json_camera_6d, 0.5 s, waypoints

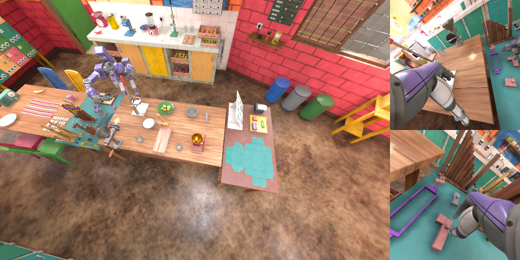R -1291 -227 1796, 1 46 89, -27 86 -44, 14, tips 15 27 125, 15 67 126, 6 43 75, -10 40 66. L -1010 -595 1681, 1 46 89, -33 -84 44, 96, tips 15 12 123, 21 -106 124, 4 -106 125, -13 -107 122. Base. Camera 2298, -1 -46 -89
{"right": {"position": [-1.291, -0.227, 1.796], "rotation": [0.964, 0.232, -0.130, -0.266, 0.856, -0.443], "gripper": 0.014, "thumb": [0.015, 0.027, 0.125], "index": [0.015, 0.067, 0.126], "middle": [0.006, 0.043, 0.075], "ring": [-0.010, 0.040, 0.066]}, "left": {"position": [-1.010, -0.595, 1.681], "rotation": [-0.944, 0.296, -0.144, -0.329, -0.836, 0.440], "gripper": 0.096, "thumb": [0.015, 0.012, 0.123], "index": [0.021, -0.106, 0.124], "middle": [0.004, -0.106, 0.125], "ring": [-0.013, -0.107, 0.122]}, "base": [0.000, 0.000, 0.000]}

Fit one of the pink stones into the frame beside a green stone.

{"right": {"position": [-1.291, -0.213, 1.822], "rotation": [0.964, 0.232, -0.130, -0.266, 0.856, -0.443], "gripper": 0.014, "thumb": [0.015, 0.027, 0.125], "index": [0.014, 0.068, 0.126], "middle": [0.006, 0.043, 0.075], "ring": [-0.010, 0.040, 0.066]}, "left": {"position": [-1.010, -0.595, 1.681], "rotation": [-0.944, 0.296, -0.144, -0.329, -0.836, 0.439], "gripper": 0.096, "thumb": [0.015, 0.012, 0.123], "index": [0.021, -0.106, 0.124], "middle": [0.004, -0.106, 0.125], "ring": [-0.013, -0.107, 0.122]}, "base": [0.000, 0.000, 0.000]}
